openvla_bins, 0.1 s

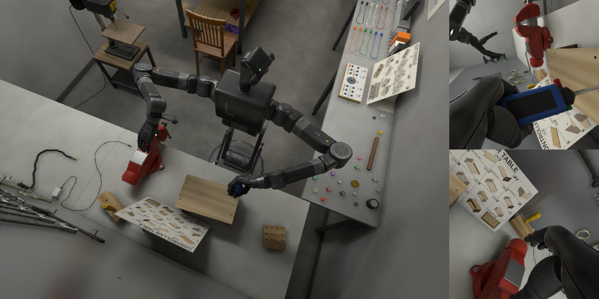R -365 -40 1166, -15 34 93, -41 83 -37, 96, tips 15 -12 123, 21 105 124, 4 106 125, -13 107 121, -28 104 102. L 40 209 1075, -61 76 24, 71 65 -28, 6, tips 13 -33 122, 20 -62 123, 5 -47 122, -13 -55 121, -28 -56 109. Base. Camera 1380, -1 -41 -91

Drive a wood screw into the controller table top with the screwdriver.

128 128 128 128 128 128 254 128 128 128 128 128 128 128 128 128 128 128 128 128 128 128 128 128 128 128 128 128 0 128 128 128 128 128 128 128 128 128 128 128 128 128 128 128 128 128 128
